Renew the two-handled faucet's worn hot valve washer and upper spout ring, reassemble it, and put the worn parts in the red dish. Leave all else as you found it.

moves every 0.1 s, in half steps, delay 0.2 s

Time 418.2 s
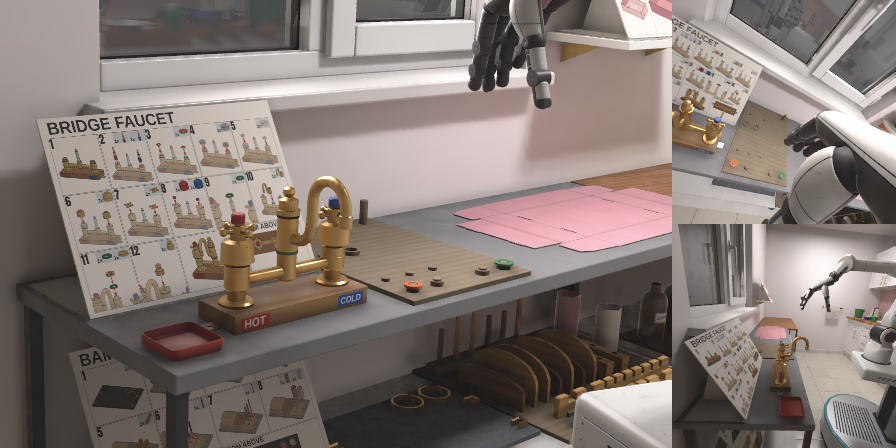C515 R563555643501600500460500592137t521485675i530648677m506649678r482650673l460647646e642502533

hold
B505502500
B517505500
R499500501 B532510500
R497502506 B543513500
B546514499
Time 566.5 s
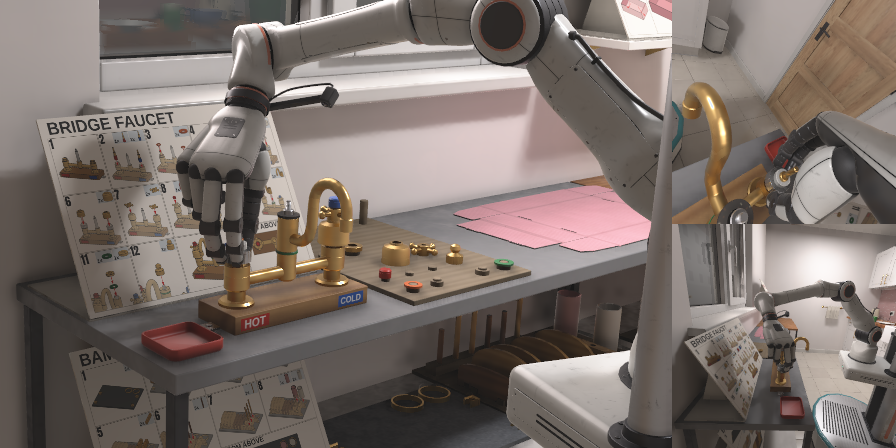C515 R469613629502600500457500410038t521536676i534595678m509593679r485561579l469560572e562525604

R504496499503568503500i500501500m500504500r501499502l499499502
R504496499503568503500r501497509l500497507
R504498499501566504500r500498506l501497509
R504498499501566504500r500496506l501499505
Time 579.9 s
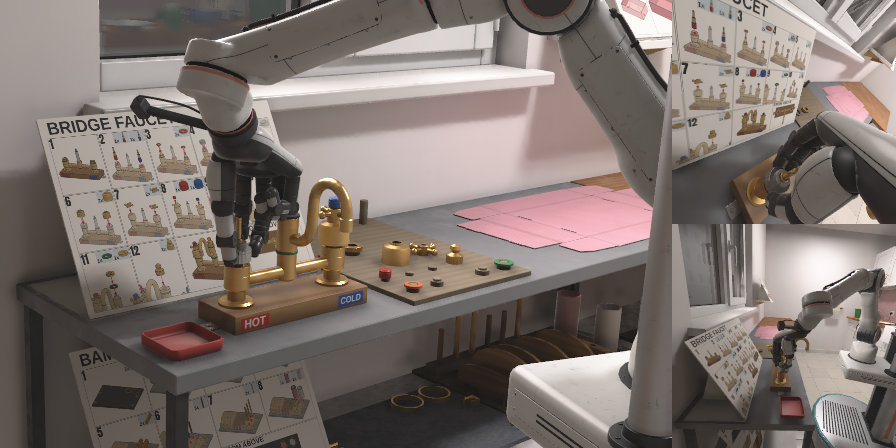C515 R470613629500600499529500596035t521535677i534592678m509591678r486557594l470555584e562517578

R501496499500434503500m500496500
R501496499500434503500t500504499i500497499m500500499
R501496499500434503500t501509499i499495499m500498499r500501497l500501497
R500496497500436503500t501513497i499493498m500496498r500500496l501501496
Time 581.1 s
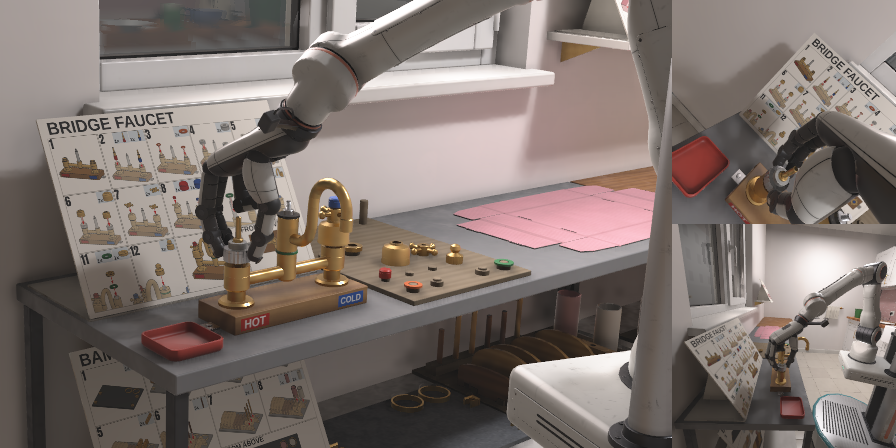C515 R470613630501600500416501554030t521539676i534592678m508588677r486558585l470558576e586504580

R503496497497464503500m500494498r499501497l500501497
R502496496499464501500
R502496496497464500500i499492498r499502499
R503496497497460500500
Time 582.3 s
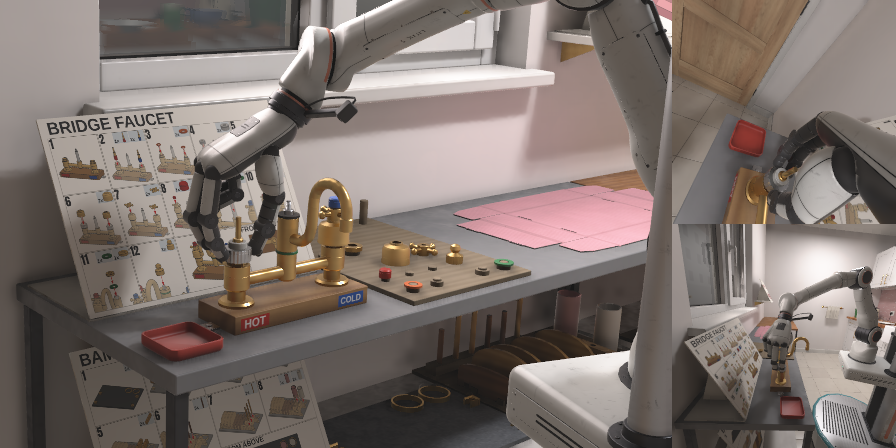C515 R469613630500600502411501454030t521539676i534592678m508588678r486561579l469559572e576512594

R504496499497436497500
R504496499497436497500
R504496499497434497500
R504496499499440496500
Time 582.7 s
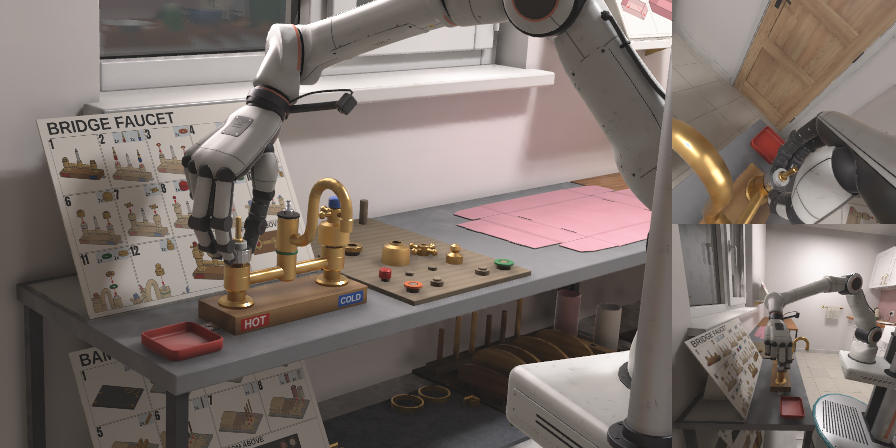C515 R469613629499600501449500414030t520539676i534592678m508588678r486561579l469559572e562525603

R504496499500450497500t503509498
R504496499500464497500
R506496500500480497500
hold
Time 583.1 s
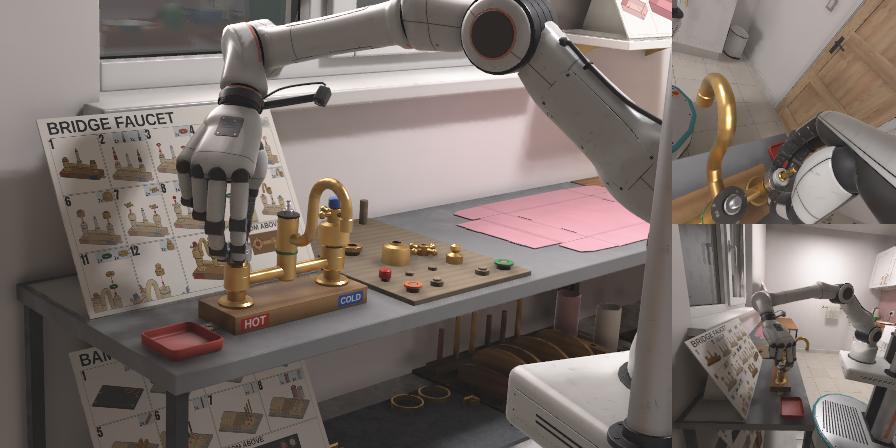C515 R468613629499600500485500401030t520539676i534592678m508588678r486561579l469559572e554533606

R506496500
hold
R503498500500500500500
hold
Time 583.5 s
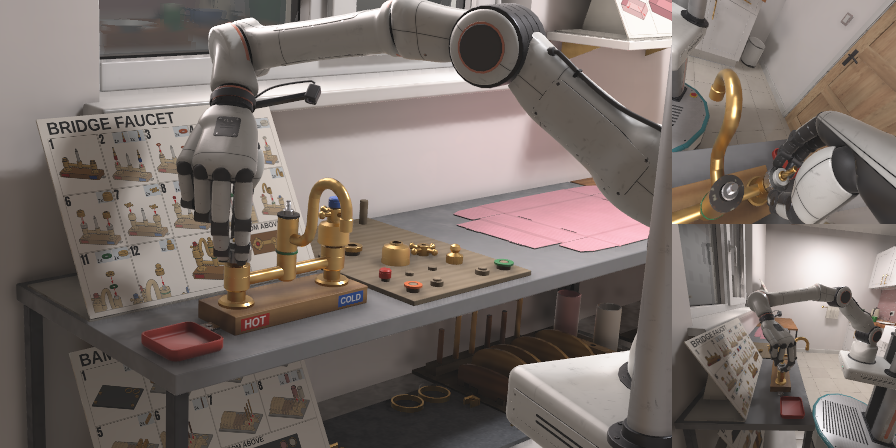C515 R468613629499600500494500400030t521539676i534592678m508588678r486561579l469559572e552537607

hold
hold
R503498500500500500500
hold
hold
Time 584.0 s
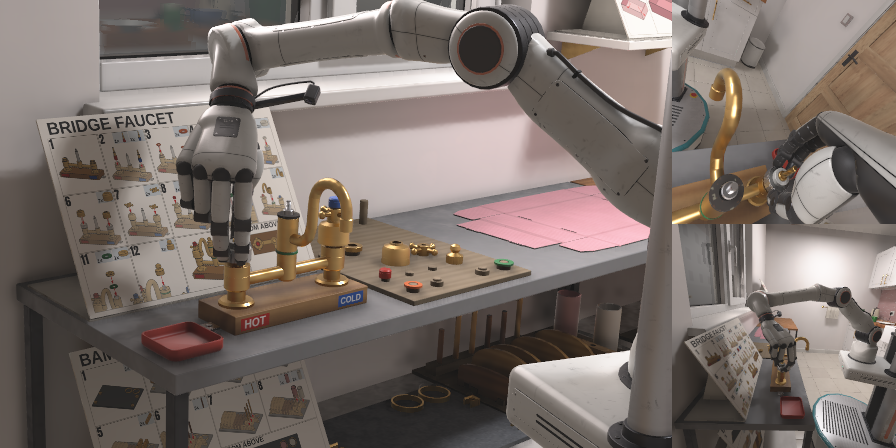C515 R468613629499600499495499400030t521539676i534592678m508588678r486561579l469559572e552537607

hold
R503498500500500500500
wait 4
R506496500501502499500t501504499i499496499m500497499r501500500l499500500
R508494500501506499500t501500500i500500501m500499500
R507494502501518499500t500499500i500501500m500501500
R506496500500530500500t501499500i500502500m500502500
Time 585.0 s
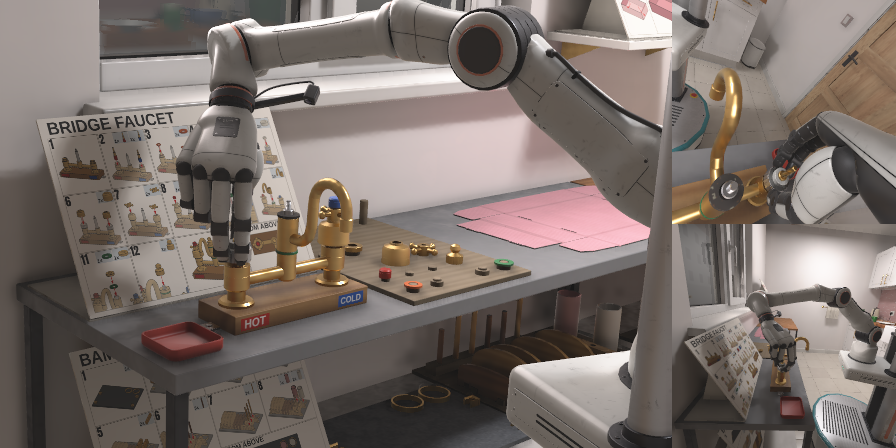C515 R468613629500600500494500400031t521539676i534592678m509588678r486561579l468559572e552537607

R506498500500546500500t501498500i500502499m500501499
R504496502500560500500t501497500i500503500m500502499r499500500l501500500
R504494502500566503500i500503500m500502499
R504496499500566503500t500499500
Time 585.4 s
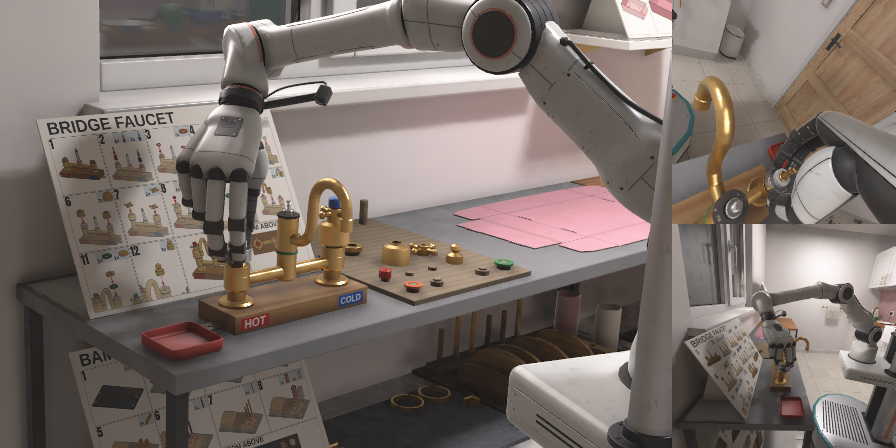C515 R469613629501600500468500405036t522536676i534595678m508592678r487561579l468559572e559528605

R504496499500566503500t500502500m500501500
R503496500503566503500t500502500
R503494500503566503500t500501500i500501500m500503500r500499502l501498503
R504496499501566504500t500499500m500504500r500500505
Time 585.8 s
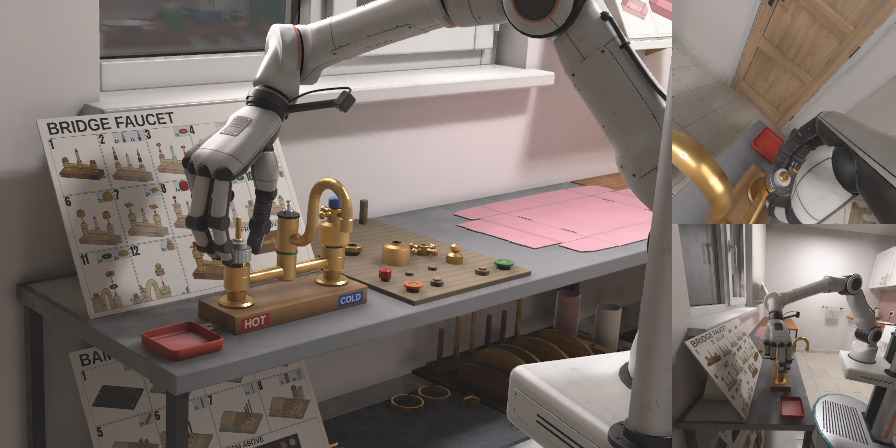C515 R469613629502600499431500428039t522535676i534597678m508593677r486561579l468559572e568519600

R504496499503566503500r500499506l501498508
R504496499501566501500i499500500r500499504l501499505
R503496497501562501500r500496506
R504498499504556502500r500497505l500500502
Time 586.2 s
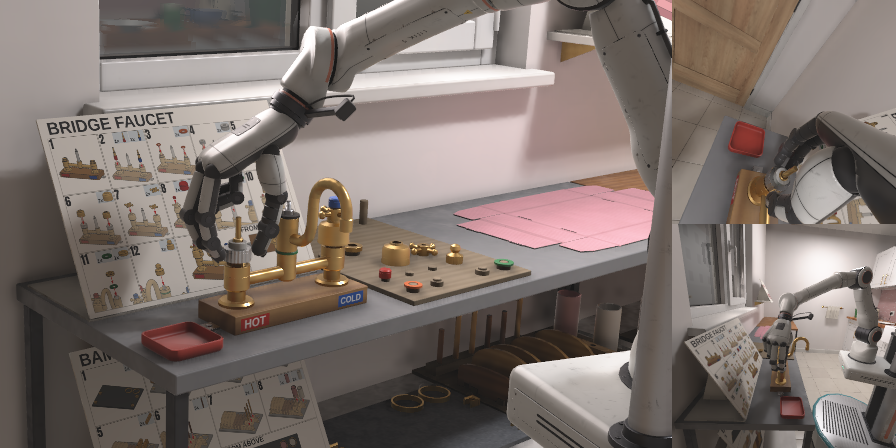C515 R469613630501600499403501475041t522536676i534598678m509597678r486560585l469557578e580509590

R503496497504548502500r500498505l500500502
R501496499501542501500l500500502
R501498499503538500500r500500503l501500502
R503498497503536500500l501500502
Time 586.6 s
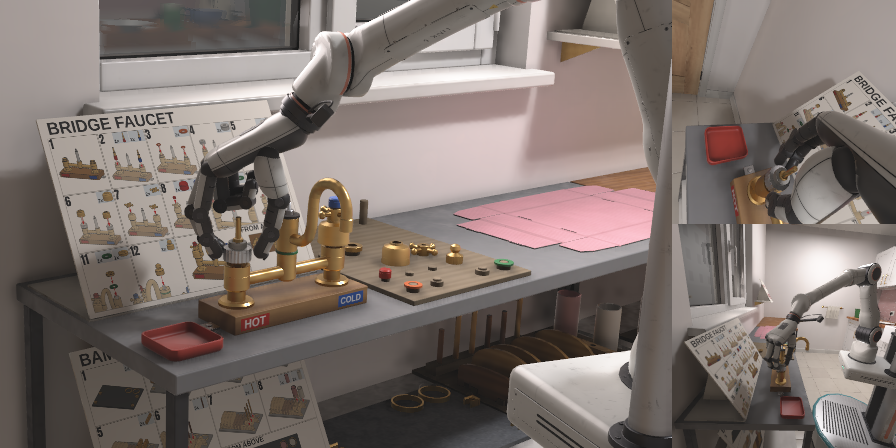C515 R470613630501600499401501515041t522535676i533598678m509598678r486557591l469557581e585505584

R500496497503536500500t500500501l501500502
R500498497503534500500l500499502
R501498499503534500500
R501496499500536500500
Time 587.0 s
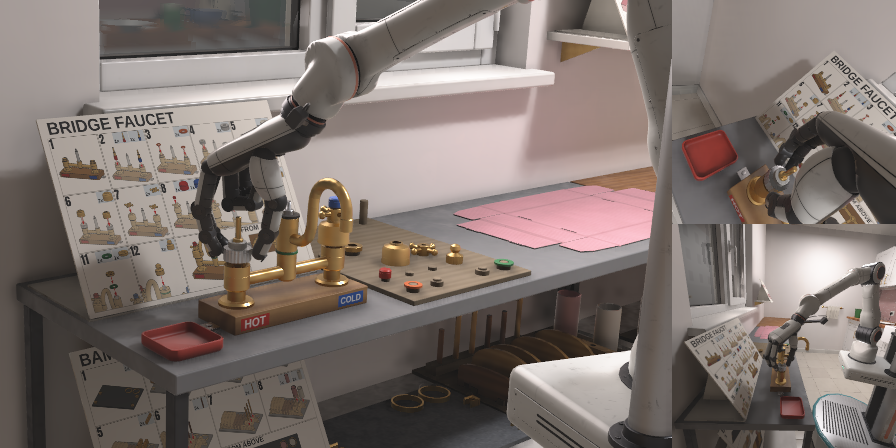C515 R470613630500600499409501541042t522535677i533598678m509598678r486557594l470556583e586504581

R501498499500538500500
R501498499501542499500l501500500
R501498499503546500500
R501498499503554500500
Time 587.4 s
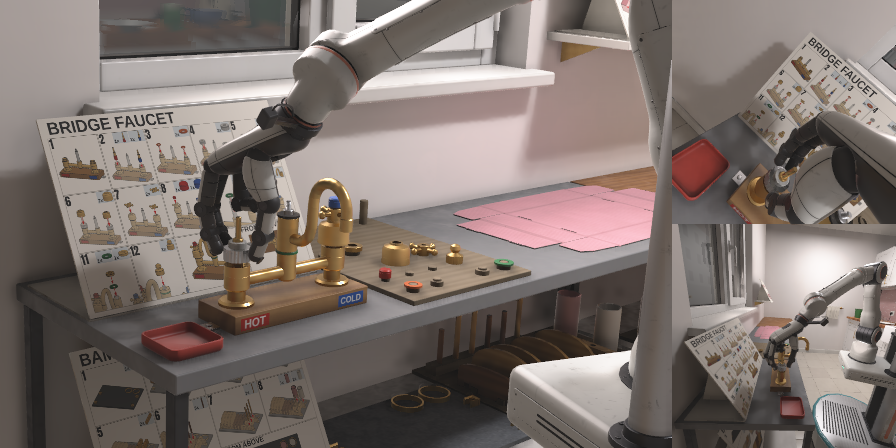C515 R470613629500600498421501562041t522535677i533598678m509598678r486557594l469555584e586504579

R501498499501562499500
R501498499501564499500
R500500497503566497500
R502500496502566496500
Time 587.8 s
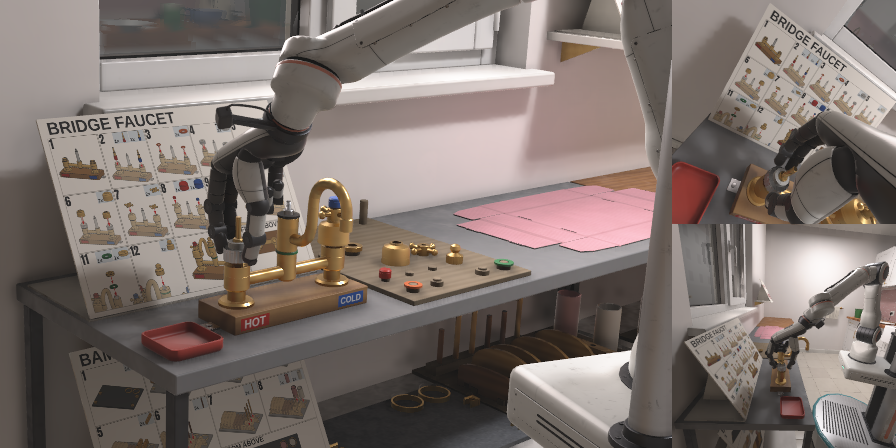C515 R470612629499600499457501590041t522535677i533598678m509598678r486557594l470556584e579507577

R503500497500566497500
R501500499501564499500
R501502499500562497500
R502502496500552497500
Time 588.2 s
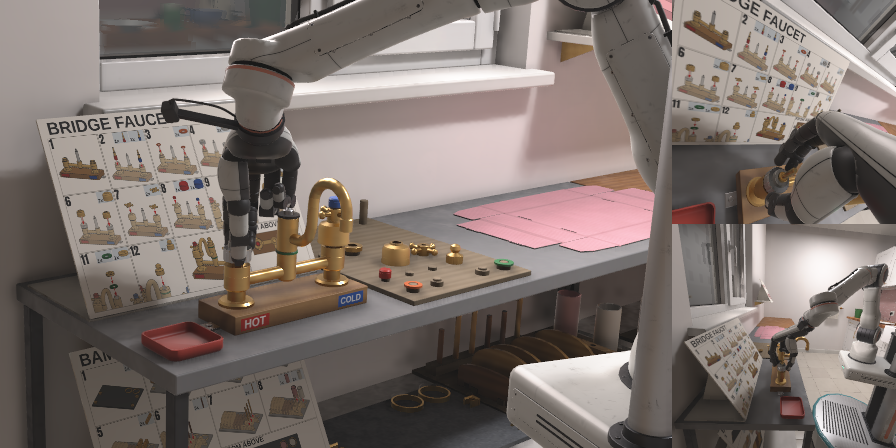C515 R470612629499600500499500600041t522535677i533598678m509598678r486557594l470556584e571511577

R503500497499538499500
R501500499499520499500
hold
hold
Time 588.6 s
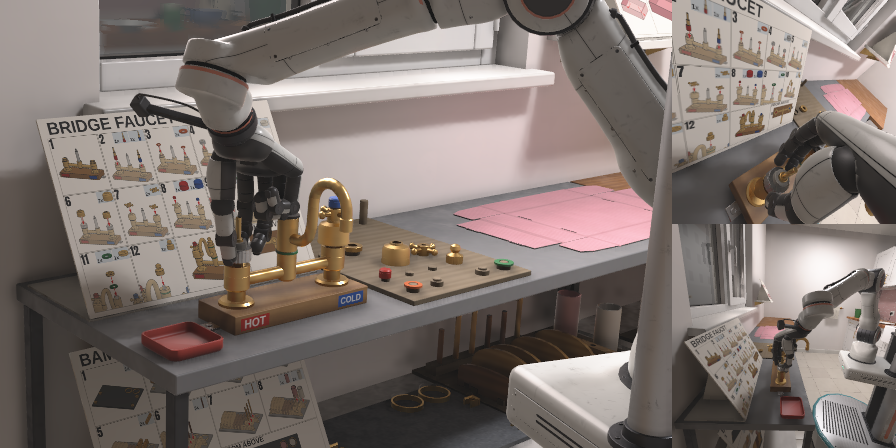C515 R470612629499600500539500592042t522535677i533598678m509598678r486557594l470556584e559518578

R503496500500500500500
Rt500505500i500496500m500497501
Rt500506500i500494500m500496501
R501498499500498500500t500501500i500494500m500495500
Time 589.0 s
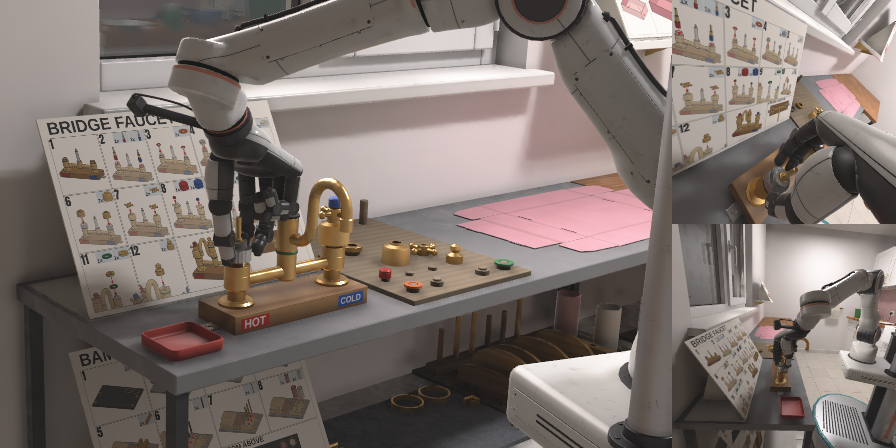C515 R470613629500600500540500592042t522535677i533598678m509598678r486557594l470556584e559519578

Rt500500499i500494500m500494499
R503500500500496500500i500499499m500494499
R503500500500484500500m500495500
R501498499500468500500m500496500
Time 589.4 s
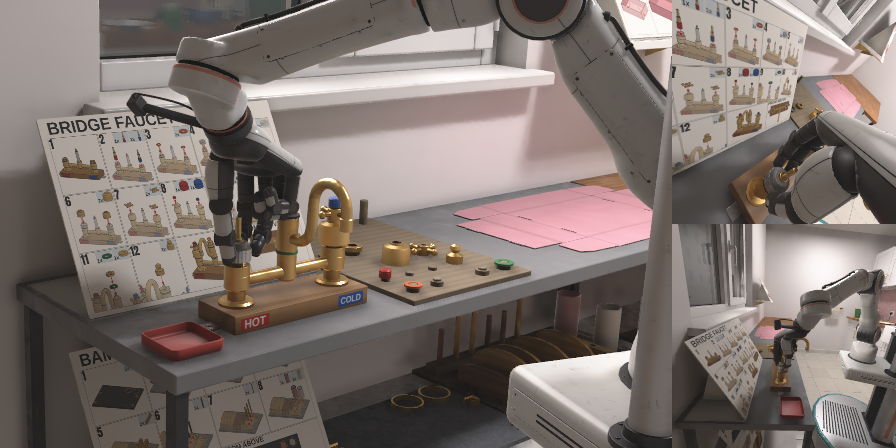C515 R470613629500600500539500592034t521536677i534592679m508591678r486557594l470556584e559518578

R501498499501450501500t500505500i500497500m500500499r500500499
R500496500500436503500t500509498i499494499m500499498r500501496l500501497
R501496499500432503500t500513497i499492499m500496498r500500496l501500496
R503496500500432503500r500500496l501501496
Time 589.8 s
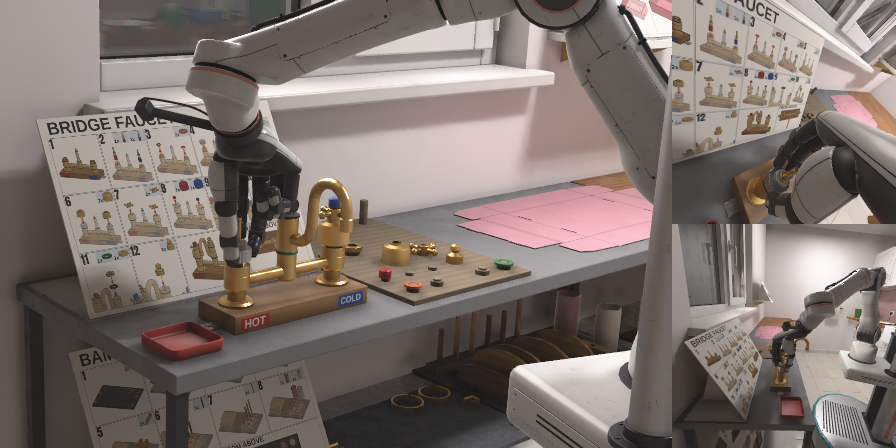C515 R470613629501600500510500600032t522537677i534592678m508589678r486557593l470556584e568512577

R503494500500432503500m500495498r500500496l501501496
R501496501500432503500r499500496
R503496500500434503500r499501496l500501497
R503496500499436501500i499493498r500501496l500501497
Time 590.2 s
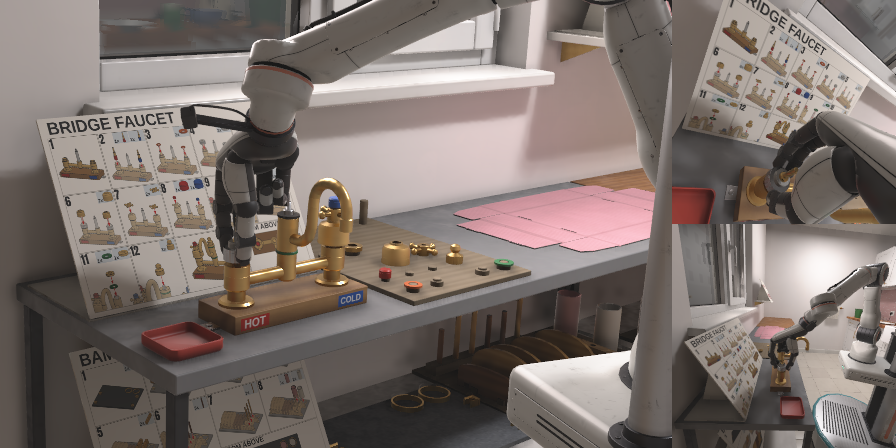C515 R470613629501600500459500591030t521539676i534591678m508589677r486557587l470557579e580506577

R503496500499446501500
R503496500497456503500m500494498r500501496l500501497
R503496500497462503500
R503496500499462501500
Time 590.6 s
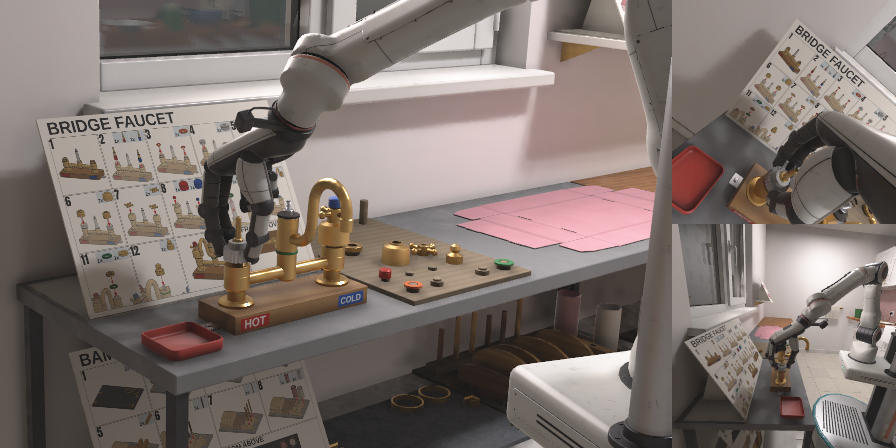C515 R470613629501600500424501565030t521539676i534591678m508589677r486558583l470558575e585504579

R504496499499464501500t501511498r499502499l500501499
R503496500499466501500
R503496500499466501500
R501496499499464501500i499492498r500502499
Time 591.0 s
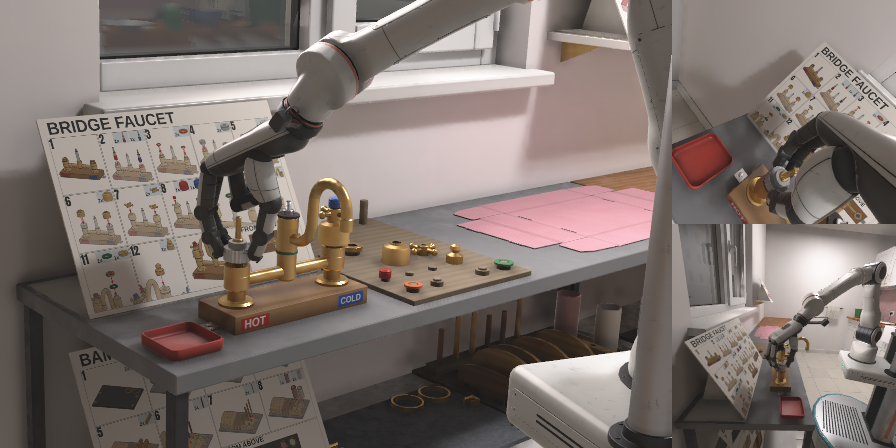C515 R470613629501600501409500542030t522539676i534591678m508589677r486559580l469560573e586505581

R501496499497462500500
R503496500497460500500
R503496500497458503500
R503494497497452503500
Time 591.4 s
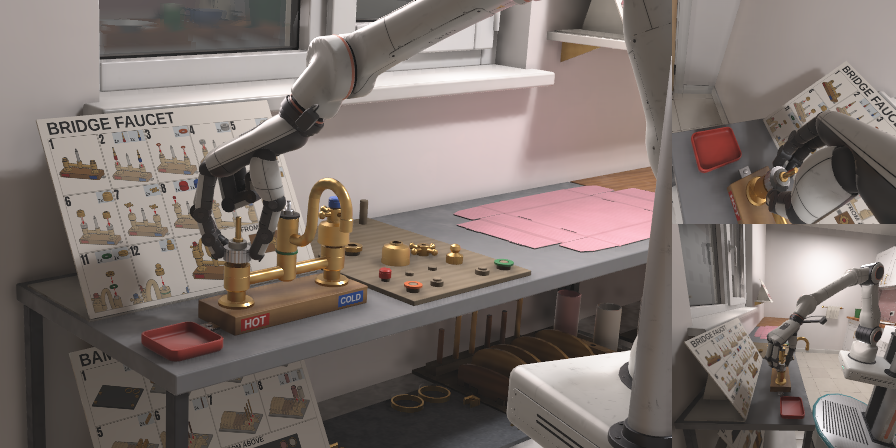C515 R469613630501600501402501519030t522539677i534591678m508589677r486561580l469560573e585505583

R501494499497444500500
R501496499497436500500
R501494499497434500500
R503494497497432500500
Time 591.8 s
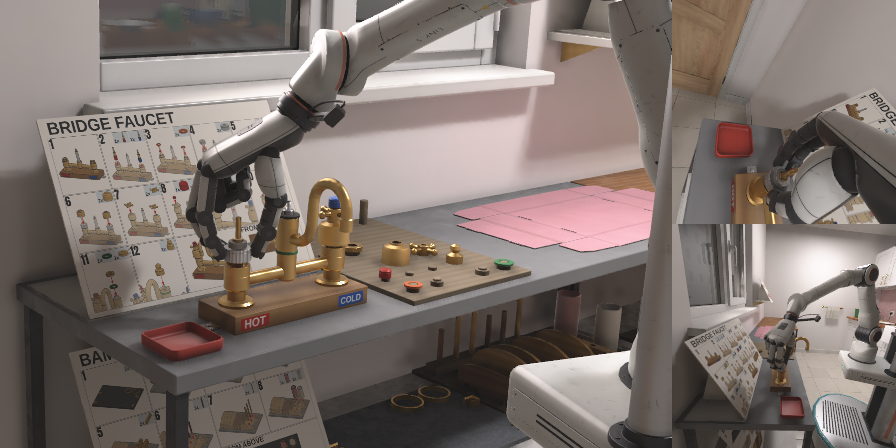C515 R469613630500600501402501482030t522539677i534592678m509589678r486561580l469560573e581508589

R503496497497432500500
R501496499497430500500
R503494500496430498500
R503496500497432497500
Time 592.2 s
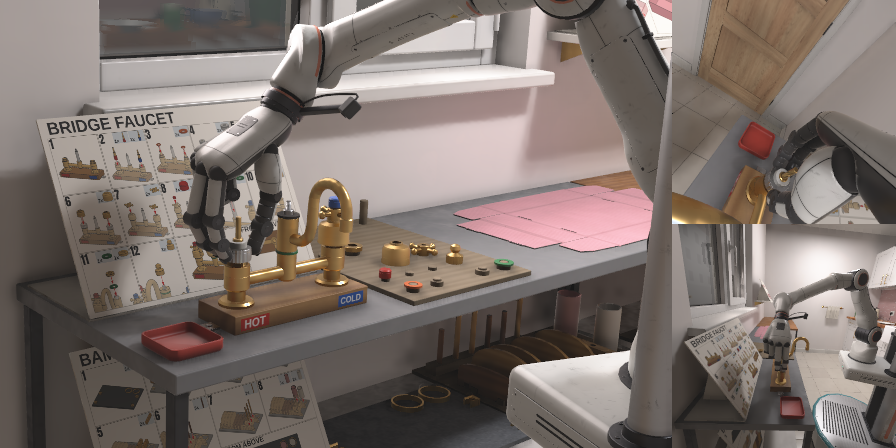C515 R469613629499600501427500432030t522539677i534591678m509589678r486561580l469560573e569518599

R501496499497432497500
R501496499499442499500
R501498499500454497500
R501498499499472496500
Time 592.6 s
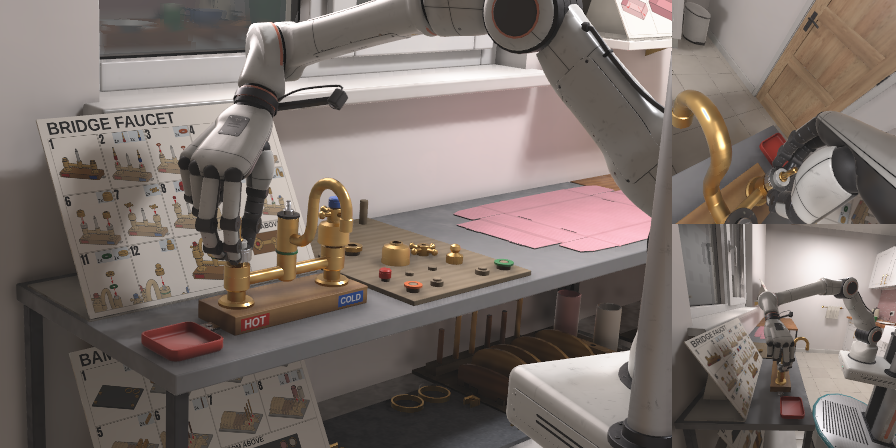C515 R469613629499600500465500406030t522539677i534591678m509589678r486561580l469560573e560527605

R503498500
hold
hold
hold
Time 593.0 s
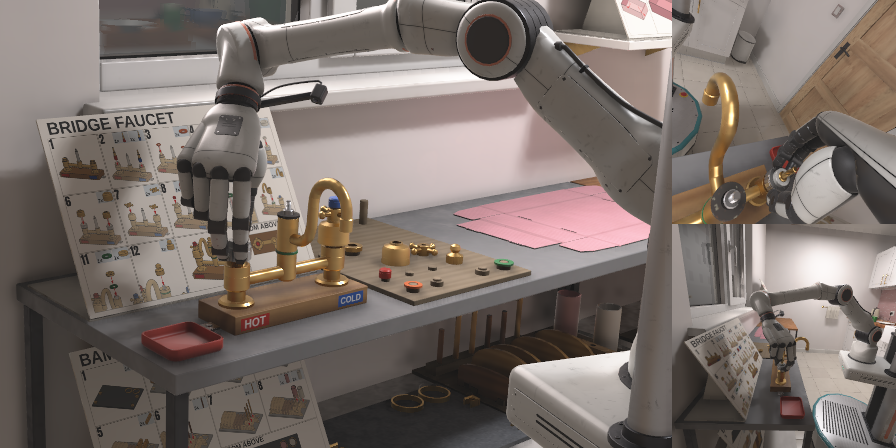C515 R469613629500600500487500401030t522539677i534591678m509589678r486561580l469560573e554535607

R503494500
R503490500
R503486500
R503486497t500508498i499493498m500496498
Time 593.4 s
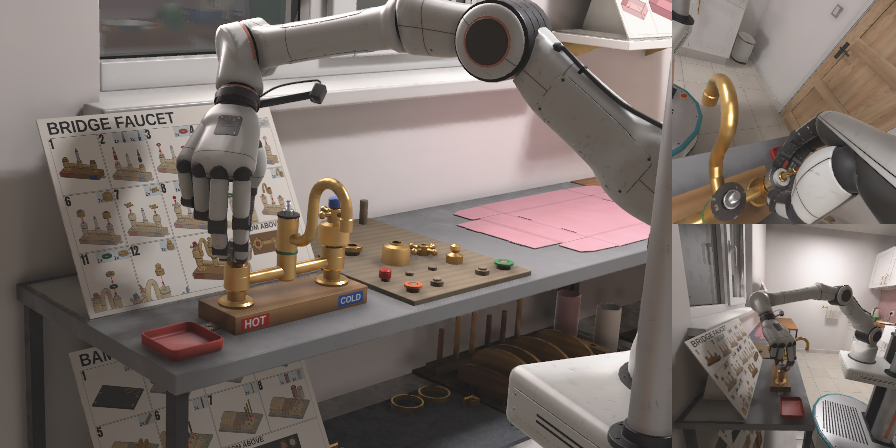C515 R469612629500600500487500401030t522539677i534591678m509589678r486561580l469560573e553535607

R503488497t500507498i499494498
Rm500497499
Rt501508498
hold
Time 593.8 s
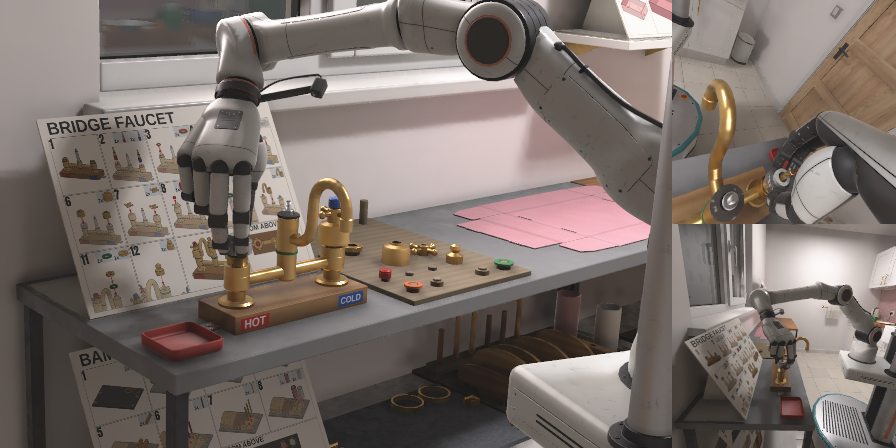C515 R469610629500600500487500401031t521538677i534590678m509588677r486561580l469560573e554534607

hold
R503484500
R503468500
R501444499
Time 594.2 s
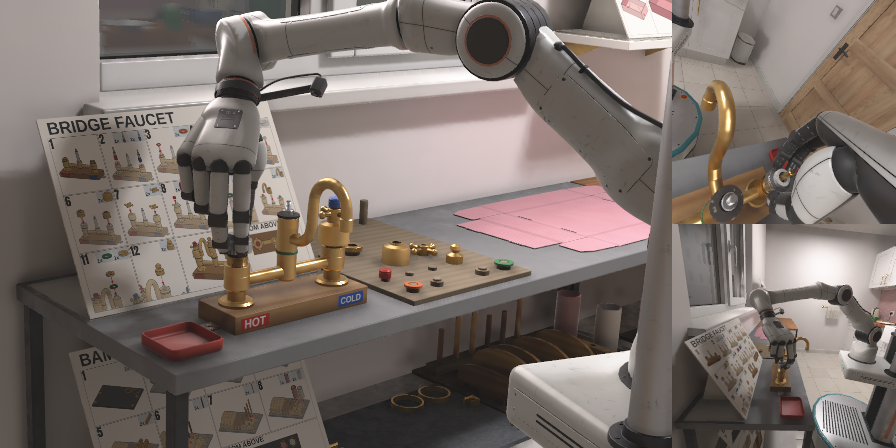C515 R469610629500600499487500401031t521538676i534590678m509589677r486561580l469560573e554534607

R504426499t502510498m500496499
R511414509500504500500t502511498i498494499
R522418521500512500500t502512497i498493498m500495498
R537448540500522500500
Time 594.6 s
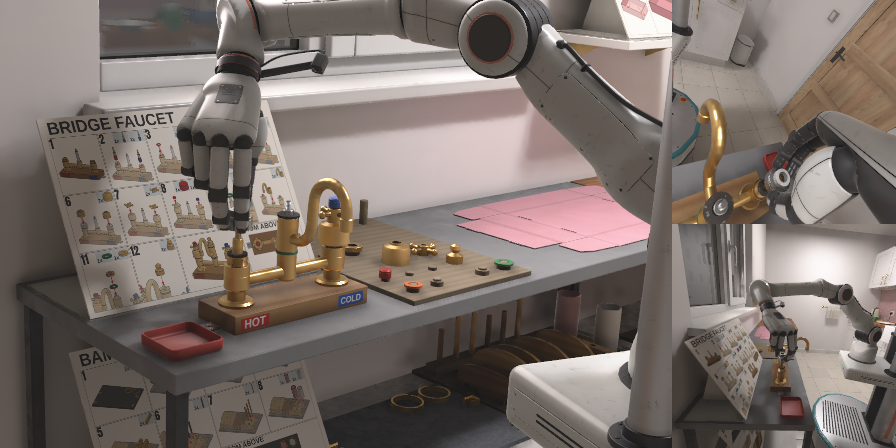C515 R469597629500600500486500401031t521538676i534590678m509588677r486561580l469560573e555533607

R550480554500530500500
R556498563499536499500
R556498563500536500500
R556498563500534500500
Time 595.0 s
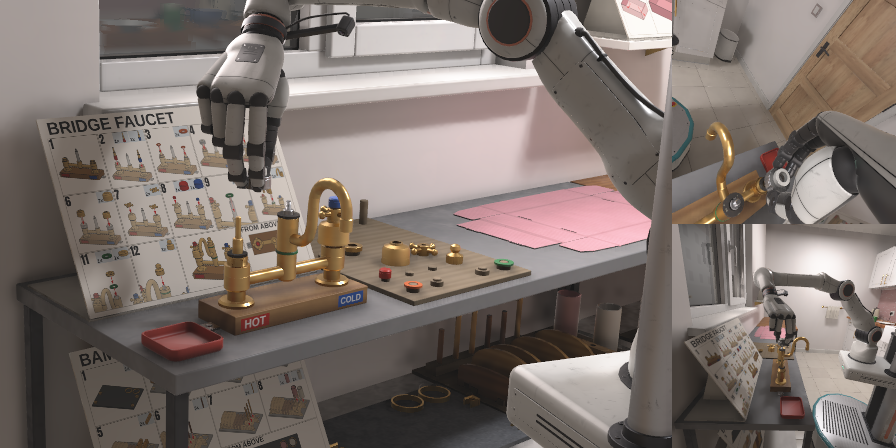C515 R477588639500600500468500405030t522538676i533591678m509588677r486561580l469560573e565525608

R557496561500534500500
R557498561501534499500
R559496563503536500500
R556496563503534500500
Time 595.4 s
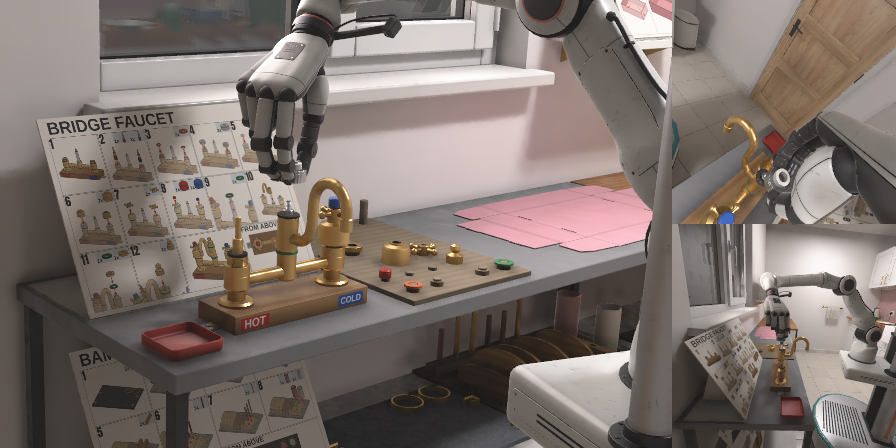C515 R490589653500600499444499417030t522538676i533591678m509588677r486561580l469560573e576519609

R556496563503534500500
R554500561500534500500
R553504560500534500500
R545518554503534500500
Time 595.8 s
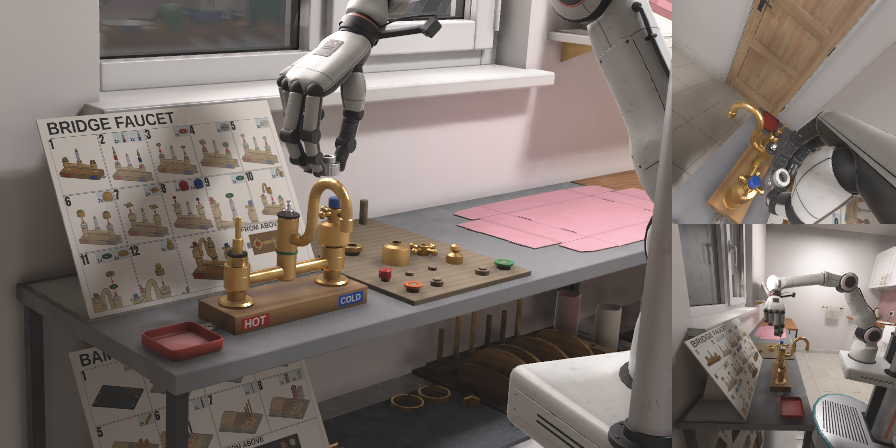C515 R502589666500600499424500435030t522538676i533591678m509588677r486561580l469560573e584515609

R535532547503536500500
R525552542503536500500
R518566537503534500500
R514572533503534500500
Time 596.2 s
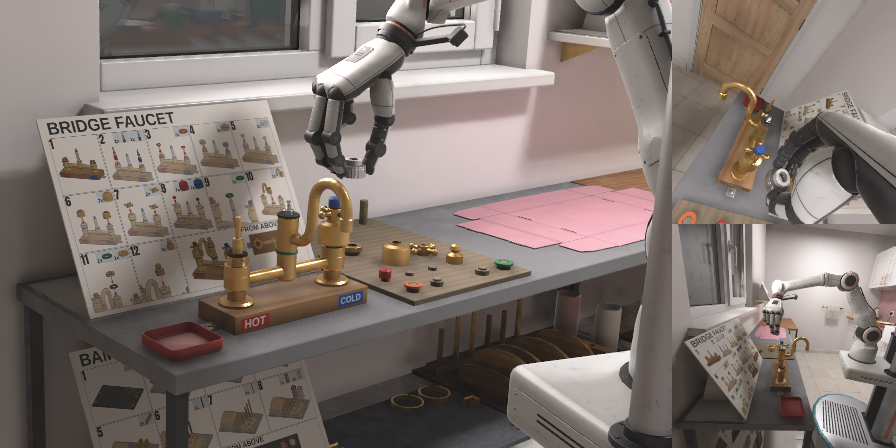C515 R510593676500600499411500454030t522538676i533591678m509588677r486561580l469560573e589513609

R516572535503536500500
R514572533503534500500
R514572533503534500500
R513574532504532502500
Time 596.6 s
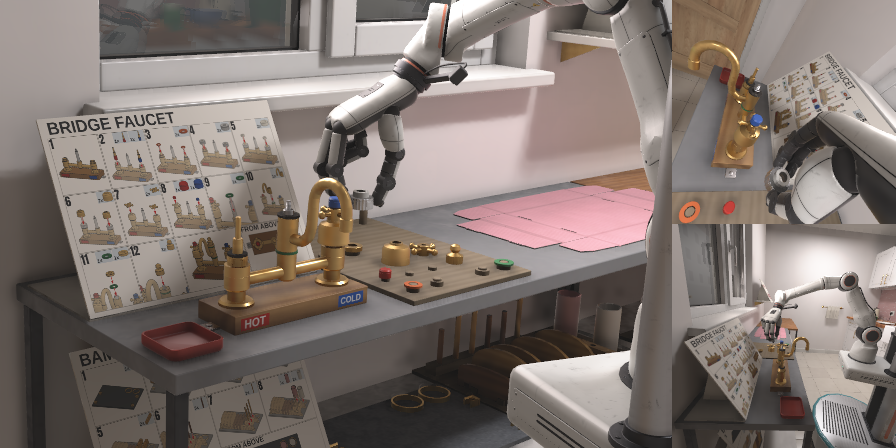C515 R514610686501600499401500483030t522538676i533591678m509588677r486561580l469560573e591514611

R510572526504526502500
R505562514503516500500
R503552503t500512498
R500536497
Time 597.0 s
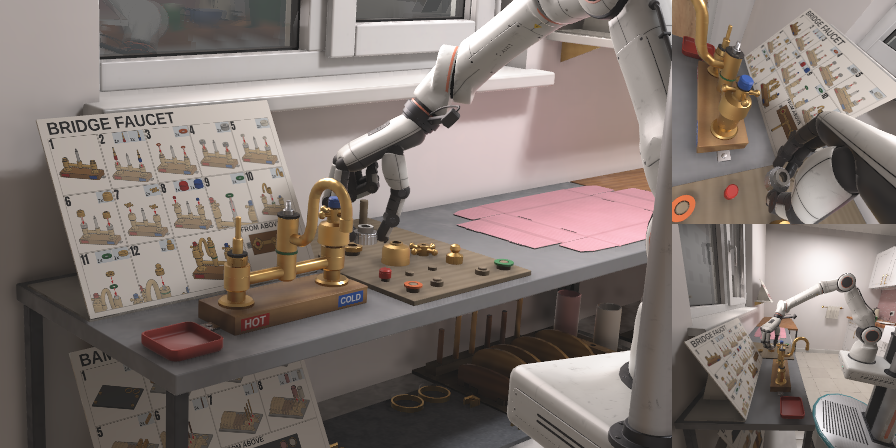C515 R517626692500600498400501505030t522538676i533591678m509588677r486561580l469560573e590516615

R500524497
hold
hold
hold
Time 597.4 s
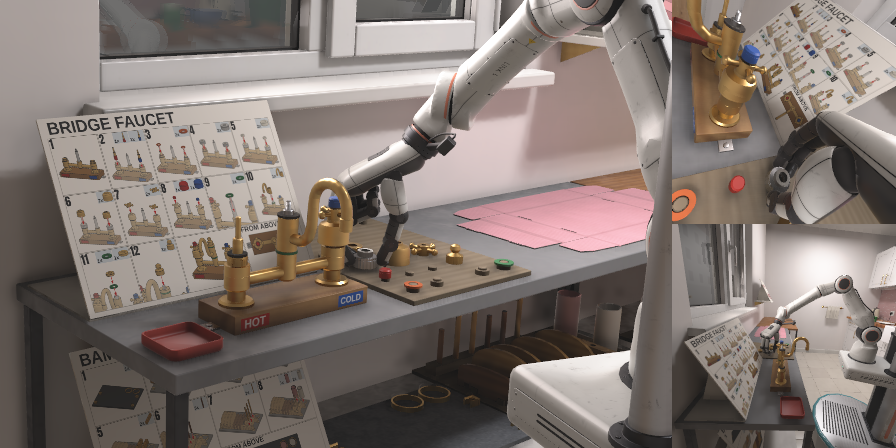C515 R517633692501600499400501506030t521538677i533590678m509588677r486561580l469560573e589517616

R501498499501500501500
Rt501509498i499495499m500497499
R501500499t500503500i500498500m500499500
Rt500499500i500501500m500501500
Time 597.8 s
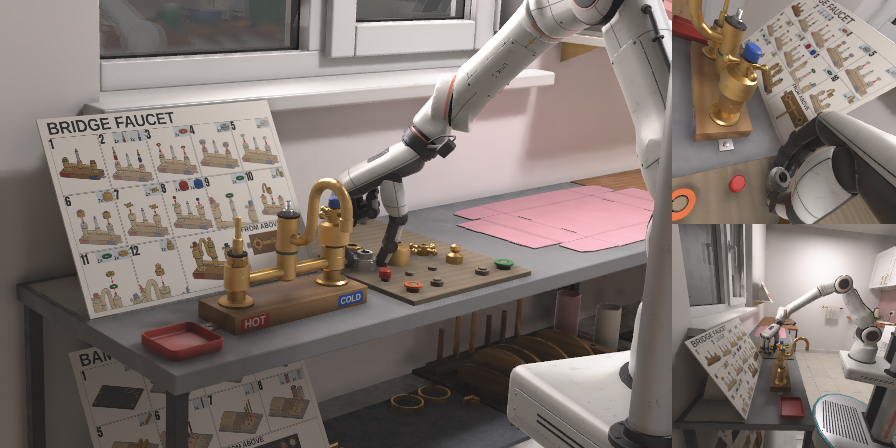C515 R516634692500600500400500506030t521538677i533590678m509588677r486561580l469560573e589517616

Rt500499500i500501500m500501500
Rt500498500i500502500m500502500
Rt500498500i500502500m500502500
R501496499t500495500i500506500m500507500r500499502l500499502
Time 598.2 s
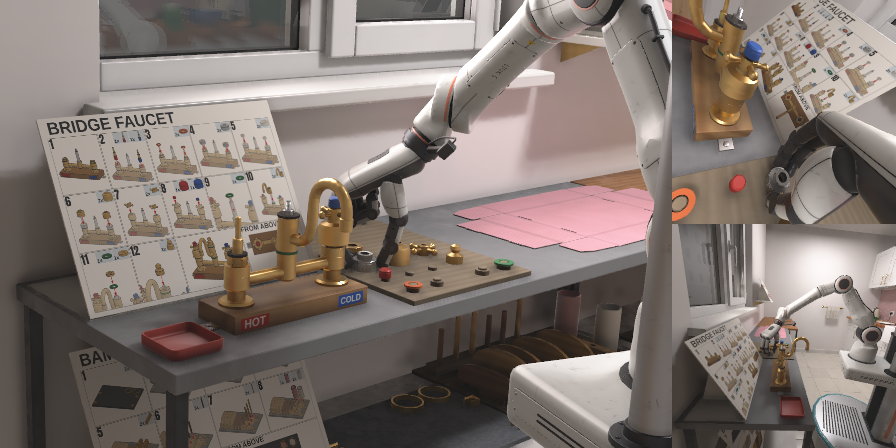C515 R516634692500600500400500506034t521536677i534592678m509590678r486561580l469560573e589517616

R501486499t500494500i500508500m500510500r500500505l500500504
R501470499t500497500r500499506l500498505
R501446499m500505500r500499504l501497508
R503428497r500496506l502496505
